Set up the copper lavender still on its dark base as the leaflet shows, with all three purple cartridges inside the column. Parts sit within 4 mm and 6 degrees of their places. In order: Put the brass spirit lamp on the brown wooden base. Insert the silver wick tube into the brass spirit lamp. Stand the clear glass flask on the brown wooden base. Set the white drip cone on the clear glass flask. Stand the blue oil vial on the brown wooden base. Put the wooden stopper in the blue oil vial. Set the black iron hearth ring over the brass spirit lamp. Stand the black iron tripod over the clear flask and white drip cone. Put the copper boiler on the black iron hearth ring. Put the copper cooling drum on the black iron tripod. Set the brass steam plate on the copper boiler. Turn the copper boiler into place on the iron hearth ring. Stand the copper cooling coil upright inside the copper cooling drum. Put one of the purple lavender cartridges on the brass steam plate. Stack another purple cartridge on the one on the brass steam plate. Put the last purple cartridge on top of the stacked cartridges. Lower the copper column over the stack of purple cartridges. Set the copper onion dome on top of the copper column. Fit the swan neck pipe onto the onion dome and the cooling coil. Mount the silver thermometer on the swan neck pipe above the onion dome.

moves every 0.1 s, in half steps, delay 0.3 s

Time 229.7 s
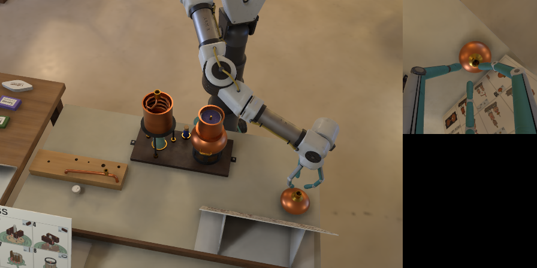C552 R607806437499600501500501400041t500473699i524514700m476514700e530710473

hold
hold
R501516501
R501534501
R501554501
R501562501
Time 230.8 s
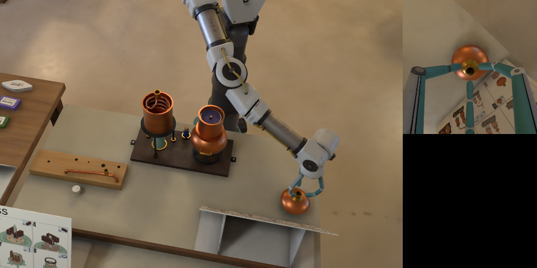C552 R609818436500600500500500400041t500473699i524514700m476514700e536715477

hold
hold
R500498503
hold
hold
hold
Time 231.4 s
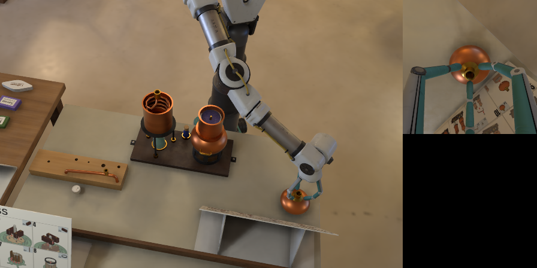C552 R609821436500600500500500400041t500473699i524514700m476514700e537716478

R498498504
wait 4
Rt500504500i495497500m504497500
hold
Rt500504500i495497500m504498500
Rt500504500i495497500m505498500
Rt500504500i495497500
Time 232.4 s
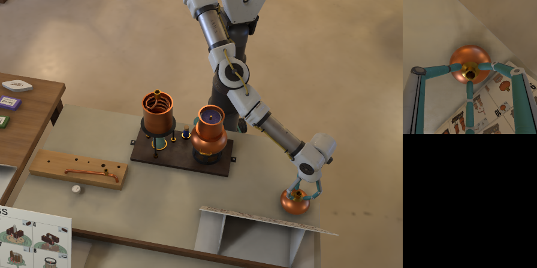C552 R609821436500600500500500400039t500474699i522513700m477513700e536716478

Rt500504500i495497500m504497500
Rt500504500i499499500m504497500
Rt500504500m501500500
Rt500504500
Rt500501500i497498499m503498499
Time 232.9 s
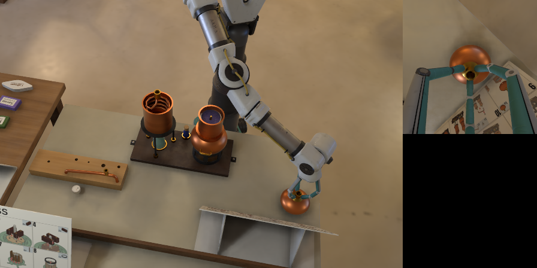C552 R609821436500600500500500400023t500482699i515509700m484509700e536716478

Rt500509496i484491494m516490494
Rt500519492i472484487m528483487
Rt500526489i465480482m535480482
Ri466481483
R501490501m535482483
R500478503t500523491
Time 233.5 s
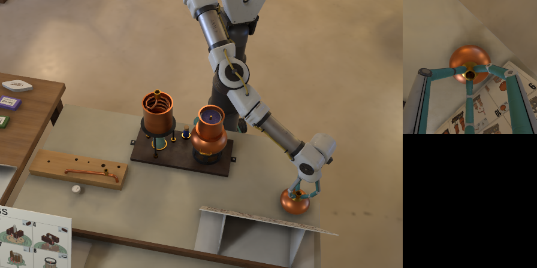C552 R609821436500600500500500400017t500486698i513507699m486507699e536716478

R498460504
R493440507500502500500
R483422514
R468406522i465481482m536483483
R454396533
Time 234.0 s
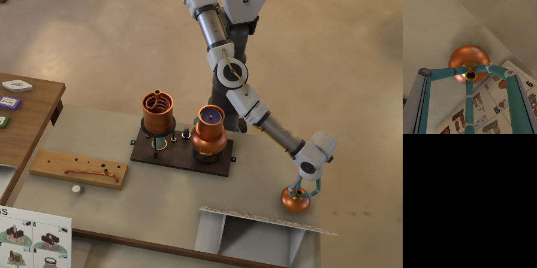C552 R609818436500600500500500400016t500487697i514507699m486507699e535715477

R439390543501502501500
R428388552e391464468
R419390557i464483483
R413392560501502501500
R408396562
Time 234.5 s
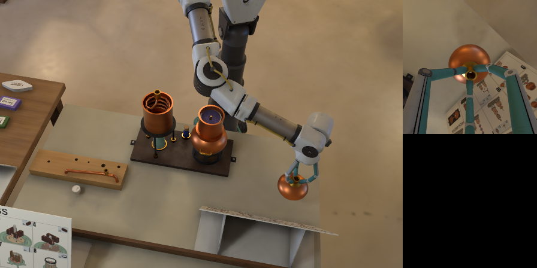C552 R599798442500600499499499400016t500487697i514506699m487508699e515707468

R405400565
R403402566501502501500
R403406569i463484482
R402406568
R402410568503502503500
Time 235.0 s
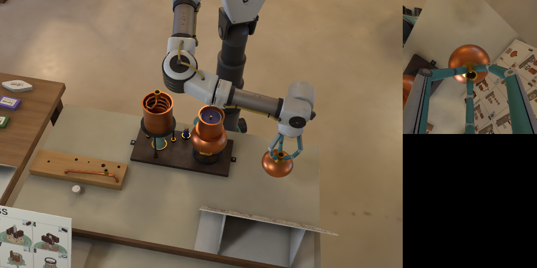C552 R583780452500600499498499400016t500488697i514507699m487508699e497701465

R400412569503504503500
R399414571
R399414571
R396418570
R395418572501502501500t500521492i462485482
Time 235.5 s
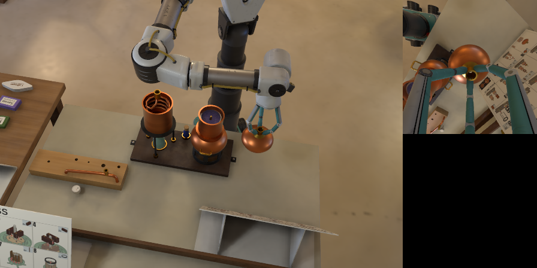C552 R561760466500600499496499400016t500488697i514507699m487508699e473691468

R395426572
R396434573
R402448568501502501500
R412466564
R428490552m537483482
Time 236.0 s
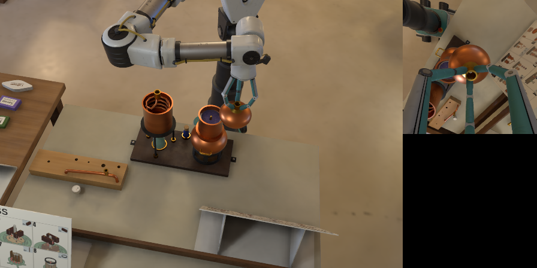C552 R542747479500600499495499400016t500488697i513508699m486508699e457685473

R451514538
R472522523
R490518512
R497508506
R501502504501500501500
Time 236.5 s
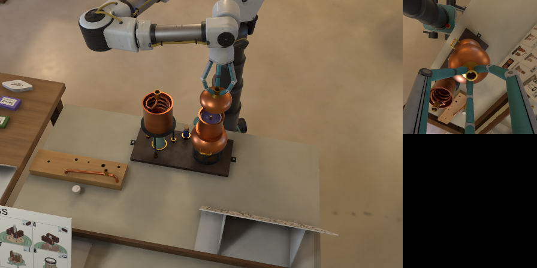C552 R527744489500600499495500400016t500488697i513508699m486508699e439682485

R501498504m536484482
hold
hold
hold
hold
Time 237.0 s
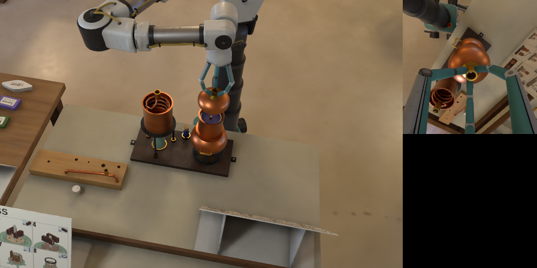C552 R526746490500600500495500400016t500488697i514508699m486508699e439682486

R504496502
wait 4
R500514506496500498500t500520493i462484481m537484482
R498532507492500497500
R497548508489500497500
R498554510487500495500
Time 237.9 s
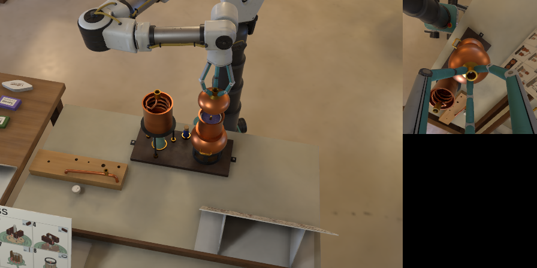C552 R526746490500600500495500400016t500488697i514508699m486508699e439682485

R498548507
R500538506
R501526504
R503520503
R503516503
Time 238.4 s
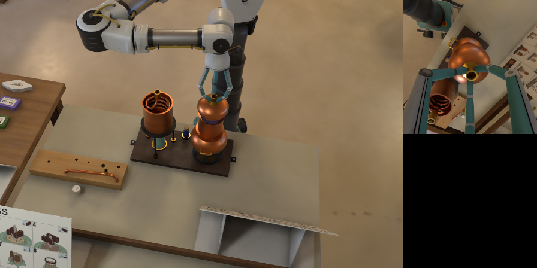C552 R526754490502600494494494400016t500488697i514508699m487509699e437685488

R503514503t500519493i461484481m537484482
hold
R501504504
hold
hold
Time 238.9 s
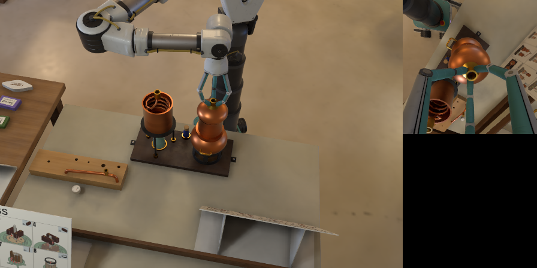C552 R526759490502600493494494400016t500488697i514508699m487509699e436687489

Rt500514496i470488487m529488488
Rt500505499i489496497m510496497
Rt500499500i501500500m499500500
Ri501500500m499500500
Rt500498500i501501500m499500500
R501500501t500498500i501501500m499501500
Rt500494500i504503499m496503499
Rt500490501i506504500m493504500
Ri505503500
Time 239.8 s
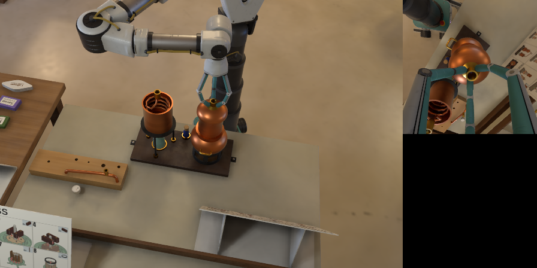C552 R526760490502600493494494400022t500486698i517510700m484510700e436687489

R503498503t500495501m497501500
R503496503m499500500
R503482503
R503466503t500499500
R503444503
R501432504t500501500i499499499m501499500
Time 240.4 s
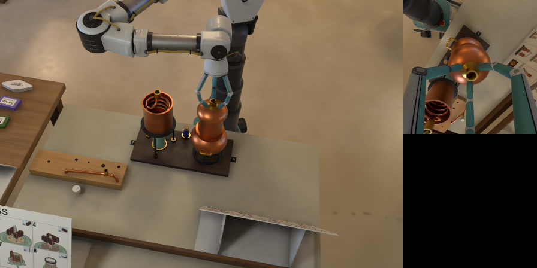C552 R526760490502600493494494400039t500475699i523514700m477513699e436687489

R501428504t500501500i499499500
R501436504
R501456504
hold
hold
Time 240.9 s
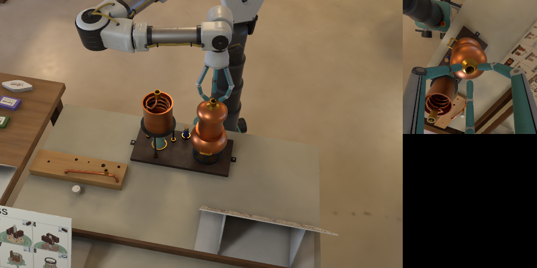C552 R526749490502600493494493400037t500475699i522513699m478513699e437683488

hold
R503496503
hold
hold
B495492500
B487479499
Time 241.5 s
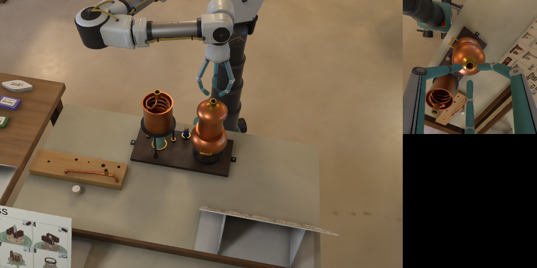C552 R526745490502600493495494400037t500475699i522513700m478513699e437682487

B480466498
B476459498
B476459498
B481468498
B489483498
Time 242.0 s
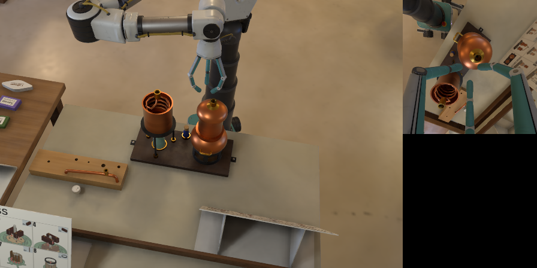C552 R512745494502600493494493400037t500475699i522513700m478512699e421682492

hold
hold
hold
hold
hold
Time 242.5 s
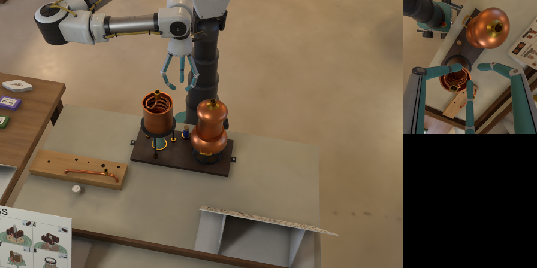C552 R500745495503600494494494400037t500475699i522513700m478512699e414683492

hold
hold
hold
R503498503
hold
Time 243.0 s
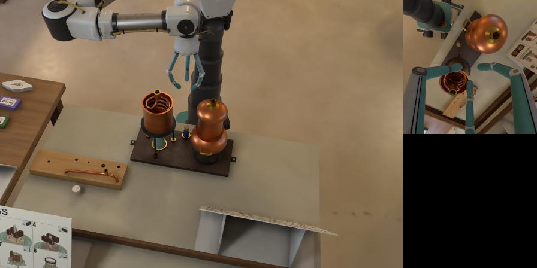C552 R500745496502600493494494400037t500475699i522513700m478512699e412682494

hold
hold
hold
R490488498499514499500
R479478492497530497500
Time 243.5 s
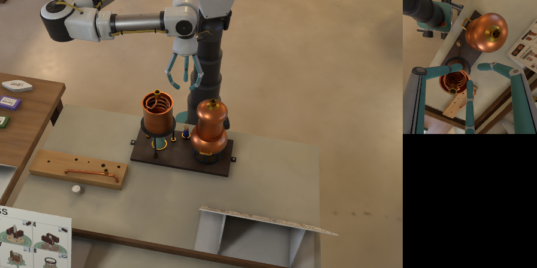C552 R500745496502600493494494400037t500475699i522513700m478512699e412682494

R465482486499542496500
R455494482499548496500
R450508479500550494500
R448516477497550494500
R450522476499552493500
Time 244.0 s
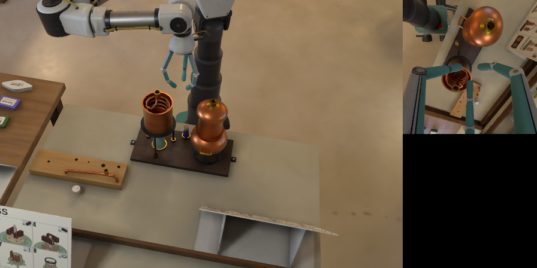C552 R496743494503600492475493403037t500475699i522513700m478512699e407680499

R451524477499552493500
R451526477499552493500
R451528477499550493500
R450530479499550493500
R451530480500550492500
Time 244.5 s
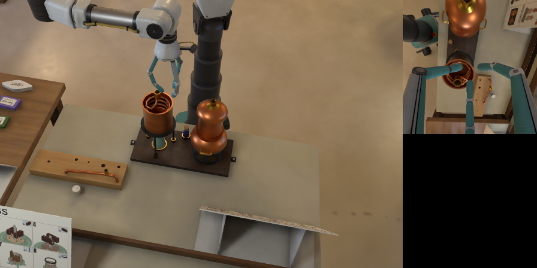C552 R486748488504599491443495418037t500475699i522513700m478512699e396677512

R453532479500552492500
R453532479500552492500
R453532479502552493500
R453532479503550492500
R453532479503550492500
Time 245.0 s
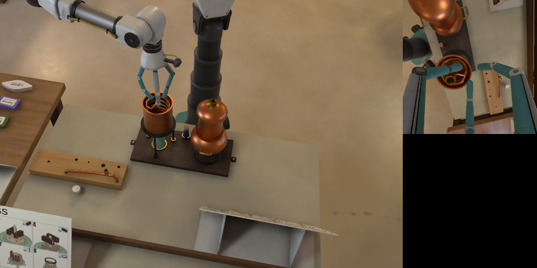C552 R477753484506599490420499440037t500475699i522513700m478512699e391674522

R453532479503550492500
R454532480503552492500
R454534480503552492500
R454534480503552492500
R453534479505550490500
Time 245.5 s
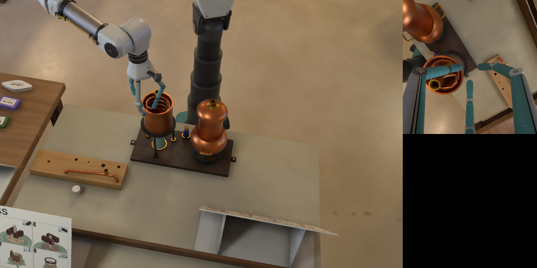C552 R467760479508599489404505471037t500475699i522513700m478512699e387670531

R453534479505550490500
R454534480506550492500
R455534479506550492500
R454534477506550492500e494500517
R453534479506550492500
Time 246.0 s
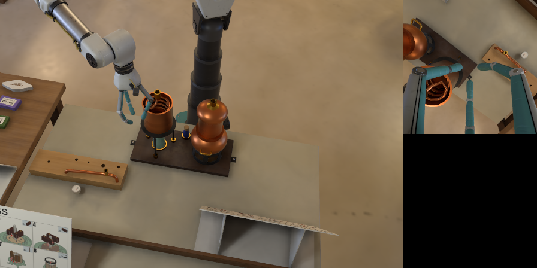C552 R457768474511599490401512509037t500475699i522513700m478512699e386667537

R454534480507550493500
R455534479507550493500
R455534479507550493500
R455534479507552493500
R454534480509552495500
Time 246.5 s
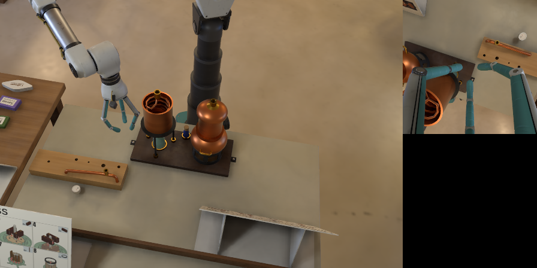C552 R449775470513599490409516540037t500475699i522513700m478512699e385667538

R455534479510550493500
R454534477509550495500
R454534477509550495500
R454534480509550495500
R455534479510550496500
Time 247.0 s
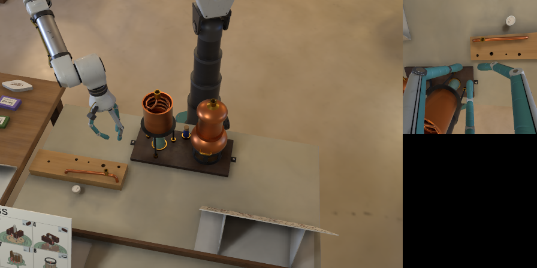C552 R439783465515599492432516572037t500475699i522513700m478512699e385668537

R455534479510550496500
R455534479510550496500
R454534477510552496500
R454534477511552498500
R455534479511550498500
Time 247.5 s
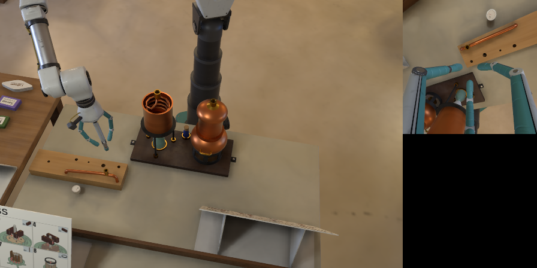C552 R429790460516599494461511591037t500475699i522513700m478512699e386671534

R455534479510550499500
R455532479510550499500
R457532480510548499500
R461528482508544500500
R473520489506532500500
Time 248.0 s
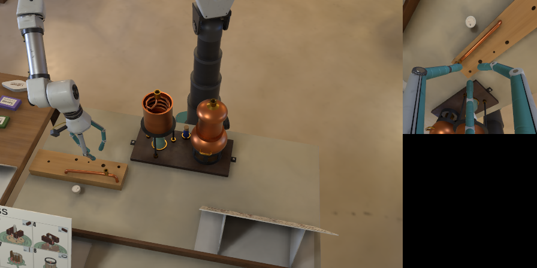C552 R420798456516599497495504600037t500475699i522513700m478512699e388674529

R486510494
hold
hold
hold
hold
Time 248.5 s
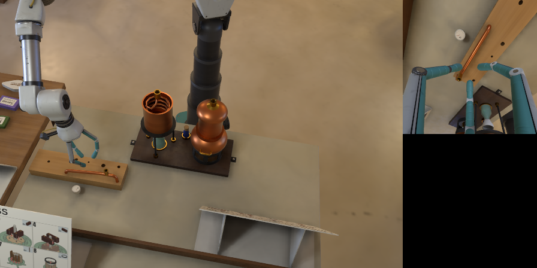C552 R414802453516599498515500599037t500475699i522513700m478512699e389677527

hold
hold
R500494503
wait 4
R504514502
R507532502501500501500
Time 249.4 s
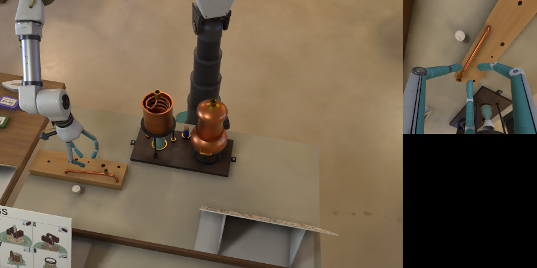C552 R414802453516599497515500599037t500475699i522513700m478512699e389677527

R513556502
R514570500
R514576500
R513574502500500500500
R511564503
R511550503
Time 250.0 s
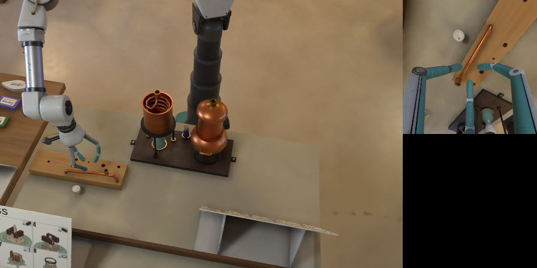C552 R415809453515599498515499599037t500475699i522513700m478512699e391681523

R508530503
hold
R503502503
hold
hold
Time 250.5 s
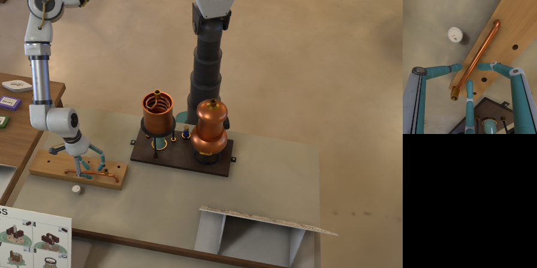C552 R417822453515599499515499599037t500475699i522513700m478512699e394688519

Rt500502500i497498500m502499500
Rt500508500i492495500m507496500
Rt500511500i490494500m510494500
Rt500502499i496498498m504498499
Rt500504499i494496498m506497498
Rt500504499i494496498m505497498
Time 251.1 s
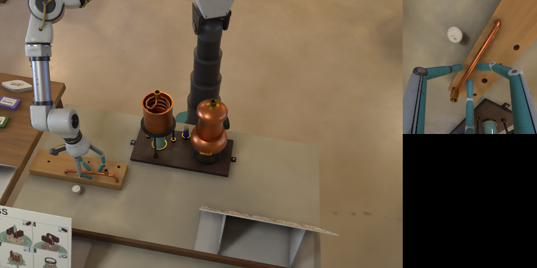C552 R417822453515599498515499599025t500481699i516509700m483510699e394688518

hold
Rm502498500
Ri499497499
R501486501i499497500
R501476501
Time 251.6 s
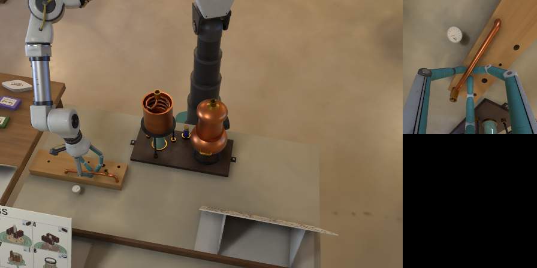C552 R417822453515599498515499599013t500485699i509507698m490507698e394688518

R501466501
R503462503i497497499m502498499
R501462504t500502500
R503462503t500502500
R503462503t500498502i504503502m497502502
R503458503t500498501
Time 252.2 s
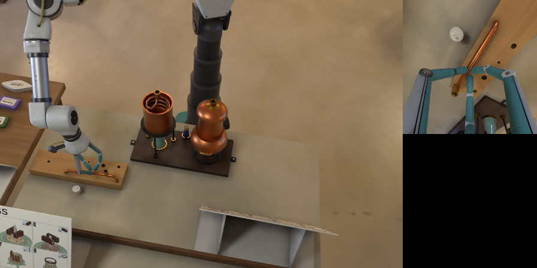C552 R417818453515599498515499599007t500488698i507504698m492505698e393686520

R504452504t500499501i504502501
R507442504
R513440507
R513454507
hold
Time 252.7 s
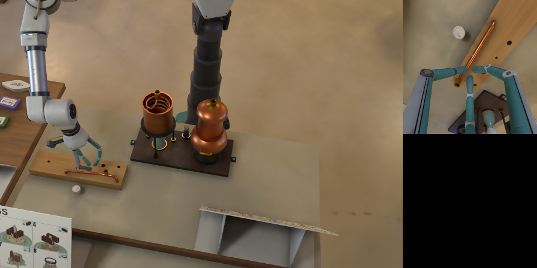C552 R417810453515599498515500599013t500487700i511506700m489507699e391682522

hold
hold
R500498503
R490508498501500499500t500494500i505503500m495503500
R482522495503500500500t500488500i510506500m490506500
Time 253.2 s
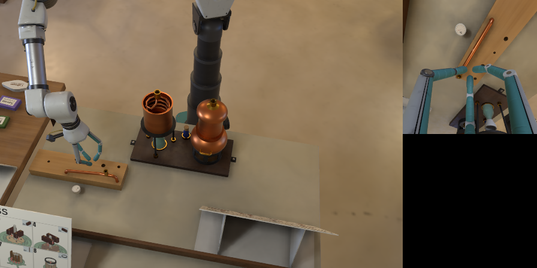C552 R419804453515599498515499599013t500487700i511506699m489507699e390678525

R480542494504500499500i509506500m490505500
R490560495504502499500m494503500
R499570499i502501500
R507570502
R510560505
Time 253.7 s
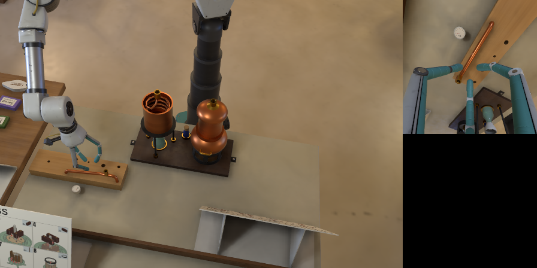C552 R416809452516599501515497599036t500475700i521513700m479512700e391682522

R508548503
R507530504
hold
hold
hold
